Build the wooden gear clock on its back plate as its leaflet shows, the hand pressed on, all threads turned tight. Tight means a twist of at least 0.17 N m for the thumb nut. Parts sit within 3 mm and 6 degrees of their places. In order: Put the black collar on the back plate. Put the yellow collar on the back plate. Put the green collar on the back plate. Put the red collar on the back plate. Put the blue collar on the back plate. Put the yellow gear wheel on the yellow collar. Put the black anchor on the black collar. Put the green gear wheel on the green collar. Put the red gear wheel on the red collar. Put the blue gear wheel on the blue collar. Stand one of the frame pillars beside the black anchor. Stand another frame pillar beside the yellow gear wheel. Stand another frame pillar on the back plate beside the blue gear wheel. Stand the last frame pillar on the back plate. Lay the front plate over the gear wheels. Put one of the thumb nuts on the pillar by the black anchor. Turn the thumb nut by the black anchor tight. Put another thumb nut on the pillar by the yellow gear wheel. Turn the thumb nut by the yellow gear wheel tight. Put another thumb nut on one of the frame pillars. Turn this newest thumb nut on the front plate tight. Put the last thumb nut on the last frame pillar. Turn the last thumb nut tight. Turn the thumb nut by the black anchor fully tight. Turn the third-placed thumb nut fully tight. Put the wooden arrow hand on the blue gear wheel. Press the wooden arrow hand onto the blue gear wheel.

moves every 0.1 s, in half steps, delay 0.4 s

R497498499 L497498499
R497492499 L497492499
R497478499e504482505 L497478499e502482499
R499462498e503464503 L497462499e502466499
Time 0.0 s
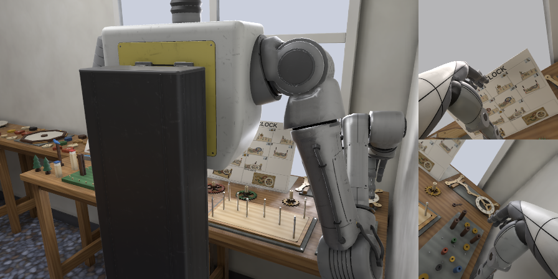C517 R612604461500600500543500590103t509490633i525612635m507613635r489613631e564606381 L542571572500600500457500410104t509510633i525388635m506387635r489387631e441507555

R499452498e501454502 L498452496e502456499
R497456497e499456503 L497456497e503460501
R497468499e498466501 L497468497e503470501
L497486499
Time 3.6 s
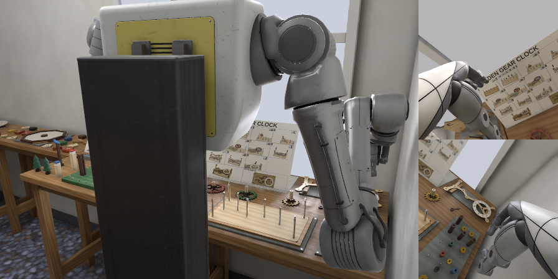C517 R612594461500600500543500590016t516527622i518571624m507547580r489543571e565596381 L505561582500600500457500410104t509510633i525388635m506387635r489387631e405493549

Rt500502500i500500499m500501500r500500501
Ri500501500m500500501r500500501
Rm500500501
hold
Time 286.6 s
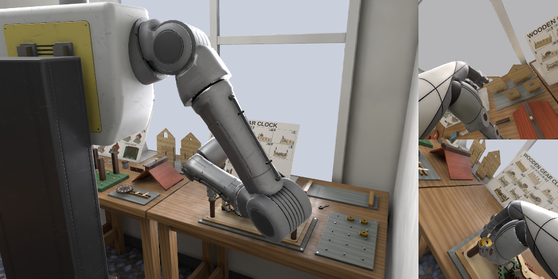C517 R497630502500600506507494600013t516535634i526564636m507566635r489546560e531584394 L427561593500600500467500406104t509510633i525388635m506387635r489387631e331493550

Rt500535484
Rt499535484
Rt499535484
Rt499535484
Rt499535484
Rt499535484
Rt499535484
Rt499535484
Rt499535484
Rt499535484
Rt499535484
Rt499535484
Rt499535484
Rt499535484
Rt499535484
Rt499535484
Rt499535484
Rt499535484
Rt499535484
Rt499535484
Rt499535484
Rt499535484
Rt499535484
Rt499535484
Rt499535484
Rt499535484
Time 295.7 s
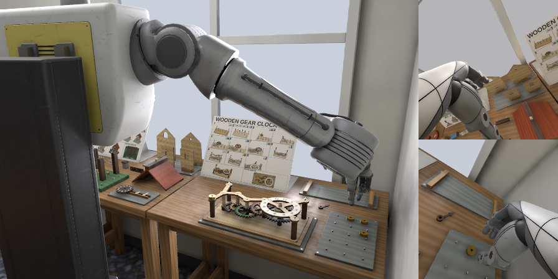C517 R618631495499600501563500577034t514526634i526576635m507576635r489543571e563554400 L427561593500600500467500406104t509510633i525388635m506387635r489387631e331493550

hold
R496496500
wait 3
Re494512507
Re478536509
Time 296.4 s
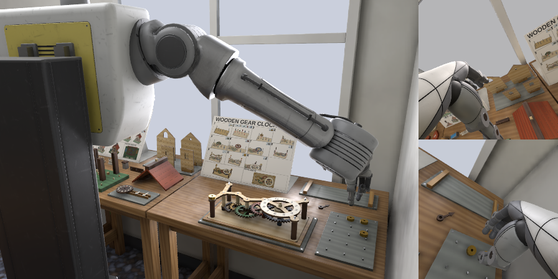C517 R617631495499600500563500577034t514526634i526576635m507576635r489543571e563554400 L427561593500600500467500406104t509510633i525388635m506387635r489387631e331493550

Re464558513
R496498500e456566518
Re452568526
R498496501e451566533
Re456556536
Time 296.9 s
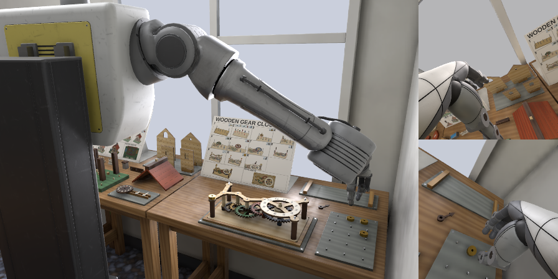C517 R617631495499600501563500578034t514526634i526576635m507576635r489543571e559560400 L427561593500600500467500406104t509510633i525388635m507387635r489387631e331493550

R497498499
hold
hold
hold
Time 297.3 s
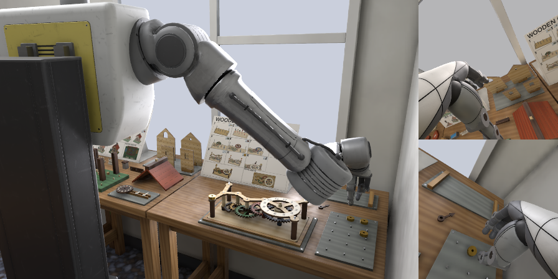C517 R617631495499600501563500578034t514526634i526576635m507576635r489543571e549573405 L427561593500600500467500406104t509510633i525388635m506387635r489387631e331493550

R499518498499502498500
R499540498
R499554498
R500554500
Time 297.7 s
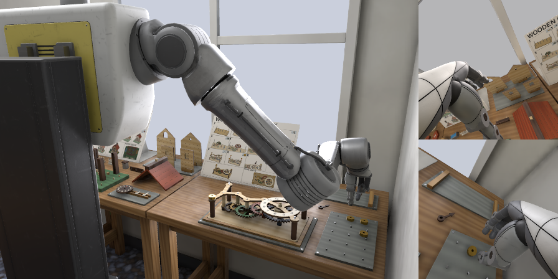C517 R617631495499600500563500577034t514526634i526576635m507576635r489543571e548574405 L427561593500600500467500406104t509510633i525388635m506387635r489387631e331493550

R498546501499500498500
R497536499
R497528499
R499522498
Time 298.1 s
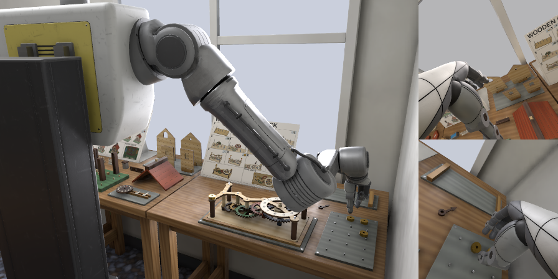C517 R618641495500600500564500577034t514526634i526576635m507576635r489543571e546577409 L427561593500600500467500406104t509510633i525388635m506387635r489387631e331493550

R497512499
hold
hold
hold
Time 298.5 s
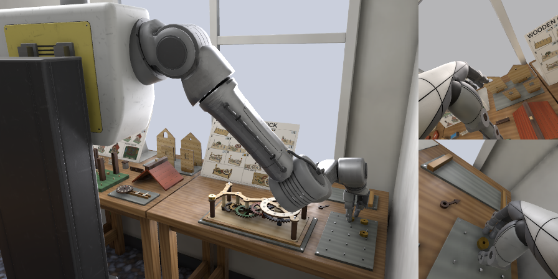C517 R618648495500600500564500577034t514526634i526576635m507576635r489543571e544578412 L427561593500600500467500406104t509510633i525388635m506387635r489387631e331493550

Rt500503500i500496500m500497500
Rt501504500i500495500m500495500
Ri500495500
Rt501504500i500495500m500495500
Ri500495500m500495500
Rt501503500i500495500m500495500
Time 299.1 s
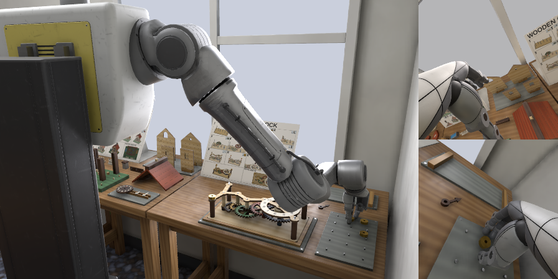C517 R618649495500600500564500577031t515527634i526574635m507575635r489543571e544579412 L427561593500600500467500406104t509510633i525388635m506387635r489387631e331493550

Rt501503500i499494500m500495500
Rt500499500i499499500m500495500
Rm500498500
Rt501507499i499496499m500498499
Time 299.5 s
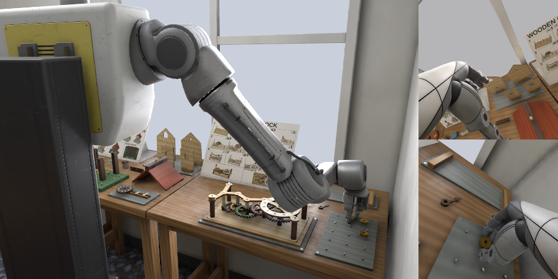C517 R618649495500600500564500577021t515531634i526568636m506568635r489543571e544579412 L427561593500600500467500406104t509510633i525388635m506387635r489387631e331493550

Rt501514497i499493498m500497498r500500497
Rt501512497m500498498
R497490499t501512497i499493498m500497498r500500497
R497480499t501511497r500500497
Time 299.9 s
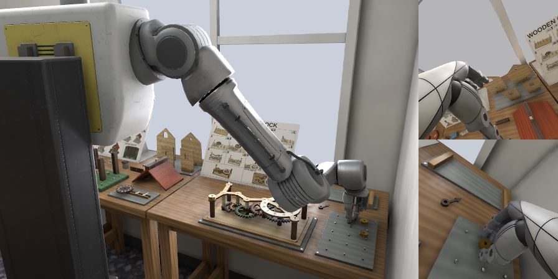C517 R618649495500600500564500577019t515530634i525567636m506564636r489543571e544579412 L427561593500600500467500406104t509510633i525388635m506387635r489387631e331493550

R499464498t501511497r500500497
R499452498t501511497i499492497r500500497
R499432498t501511497r500501497
R499412498t501511497r500501497
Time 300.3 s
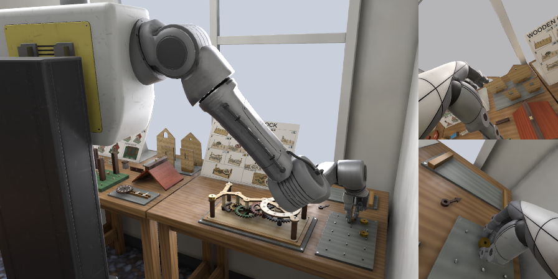C517 R618648495500600499564500577016t516533634i525566636m507565635r489543568e544578411 L427561593500600500467500406104t509510633i525388635m506387635r489387631e331493550

R483406505500494500500t501512497m500496499r500501497
R453414517500480500500t501513496i498491497m500495498r500501498
R418440528501462502500t501515495i498490497r500501498
R394468538501446502500t501516495m500495498r500501499
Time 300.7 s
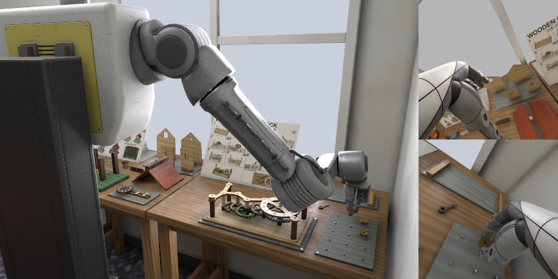C517 R618635495501600500564500577016t516533634i526566636m507565634r489544563e547575407 L427561593500600500467500406104t509510633i525388635m506387635r489387631e331493550

R379490542499430503500t501516495r500502499
R376498545499414503500t501515496e531466502
R381498543501404502500t501515496
R391498539501400502500t501515496
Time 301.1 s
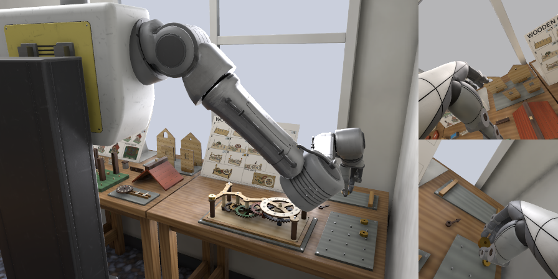C517 R607623499501600500549500587015t516533634i526566636m507564635r489545561e550571400 L427561593500600500467500406104t509510633i525388635m506387635r489387631e331493550

R400498535501400502500t501515496
R404496536502402504500t501516495e533474573
R410496533502402504500t501516495e520488589
R414496532499400503500t501516495
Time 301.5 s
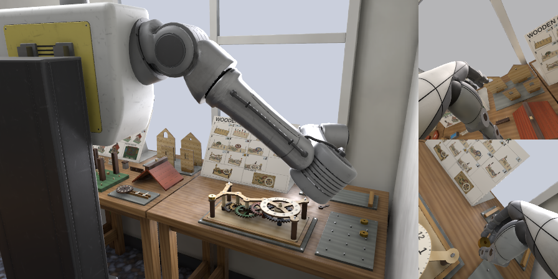C517 R583623507502600499491501600015t516533634i526566636m507564635r489547560e557563402 L427561593500600500467500406104t509510633i525388635m506387635r489387631e331493550

R417496530499400503500t501515495
R419496529499402503500t501515495
R421496529501402502500t501515495i498489496
R423498528501400502500t501515496
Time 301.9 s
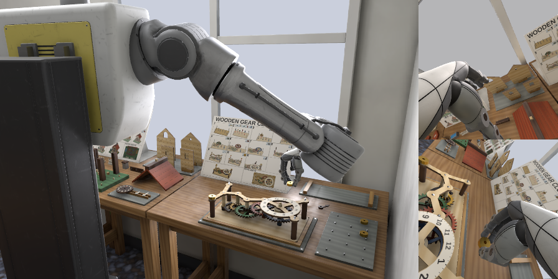C517 R562623515501600500424501565015t516533634i526566636m507564635r489547560e562559417 L427561593500600500467500406104t509510633i525388635m506387635r489387631e331493550

R425498527498400501500t501515496
R426496526498400501500t501515496
R429496527500400500500t501516495i499490497
R429496527500400500500t501516495e473464617
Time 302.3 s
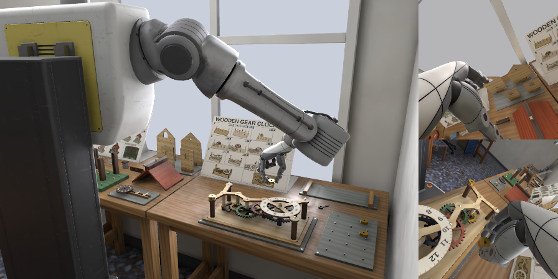C517 R548623520501600501401500510015t516533634i525566636m507564635r489547560e561558438 L427561593500600500467500406104t509510633i525388635m506387635r489387631e331493550

R430496525499402498500t501516495e482436618
R436496522499402498500t501516495e478422620
R438498522498402501500t501516495e464430612
R438498522498402501500t501516495e453440606
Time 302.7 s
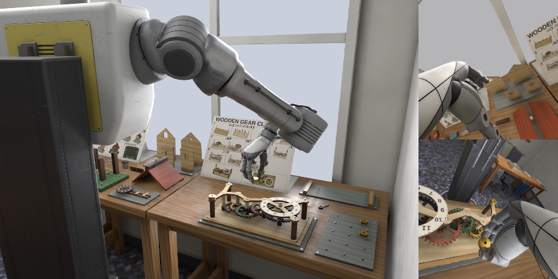C517 R532623526499600501423500436015t516533634i526566636m507564635r489547560e555555460 L427561593500600500467500406104t509510633i525388635m506387635r489387631e331493550

R449504517500418500500t501516495e451466581
R463518511500444500500t501515495e457494548
R480522504500470500500t501515495
Rt501513497i498491497m499496499
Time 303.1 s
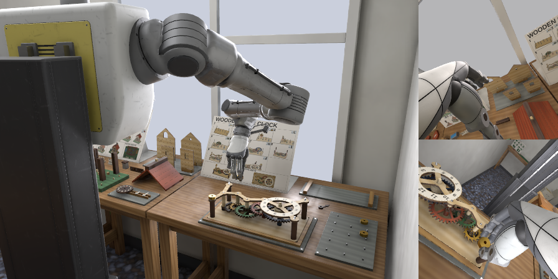C517 R521623530499600500473500404015t516533634i526566636m507564635r489547560e550541482 L427561593500600500467500406104t509510633i525388635m506387635r489387631e331493550

R499502498t501511497m499497499
R501500497t501510497i498492497
Rt501511497
Rt501511497m500498499
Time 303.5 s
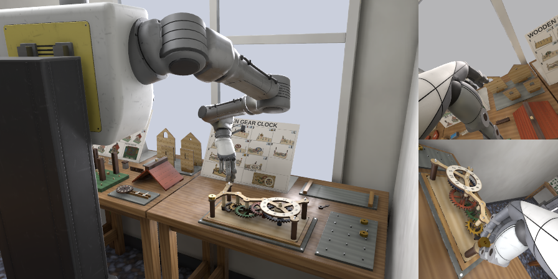C517 R514626533499600500509500400015t516533634i526566636m507564635r489547560e544541488 L426561593500600500467500406104t509510633i525388635m506387635r489387631e331493550

R498500496
R498502496
R498504496
R498504496
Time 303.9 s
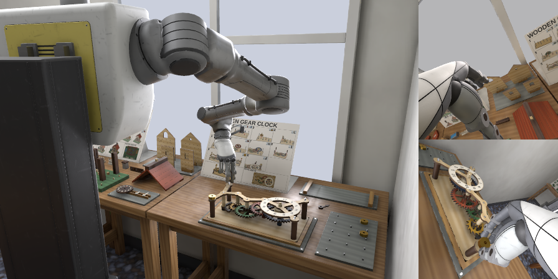C517 R514627533499600500509500400016t516533634i526566635m506564635r489547560e544541488 L426561593500600500467500406104t509510633i525388635m506387635r489387631e331493550

R498504496
R501506497
R501506497
R499506498
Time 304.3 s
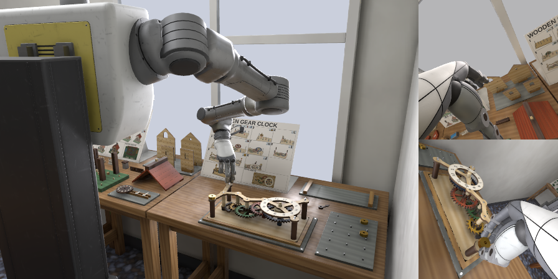C517 R514628532499600500509500400016t516533634i526566635m506564635r489547560e544541488 L426561593500600500467500406104t509510633i525388635m506387635r489387631e331493550

R499502498
Rt501512497i498490498m500496499
Rt501514496i498490497m500496498
Rt501516495i498489496m500495498
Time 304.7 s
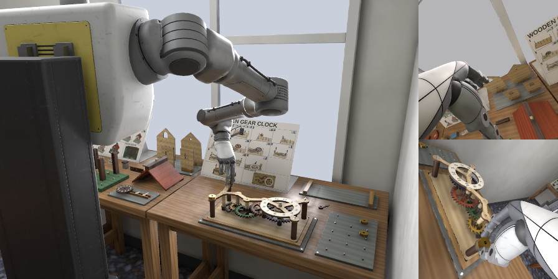C517 R514629532499600500509500400016t516533634i526566635m506565635r489547560e543542488 L426561593500600500467500406104t509510633i525388635m506387635r489387631e331493550

R499502498500526500500t501515495
R499502498502572499500t501515495
R500502500502608499500t501515495
R500500500500622500500t501515496e536514450
R502500499500626500500t501515496
R502500499501626502500t501515496
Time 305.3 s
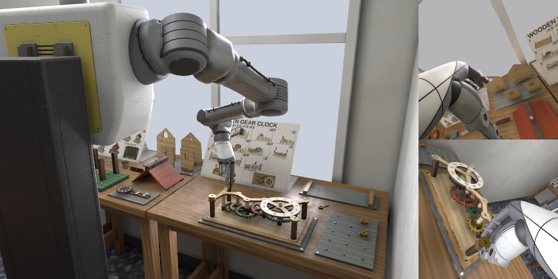C517 R514629532500600500497500400015t516534634i526566635m506564635r489547560e544543486 L426561593500600500467500406104t509510633i525388635m507387635r489387631e331493550

R502500499501626502500t501515496e555512408
R504502498501626502500t501515496i498489497
R504502498503624501500t501515496
R504502498503622501500t501515496
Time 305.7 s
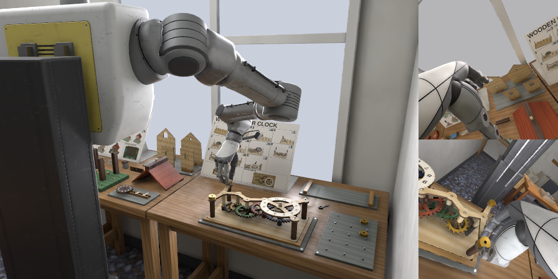C517 R514629533502600500417501445015t516533634i526566635m506564635r489547560e554546473 L427561593500600500467500406104t509510633i525388635m506387635r489387631e331493550

R501502497503620501500t501515495e517534391
R500502496503618501500t501515495e480588378
R500502496504618500500t501515495e442626377
R500502496504622500500t501516495m500497499
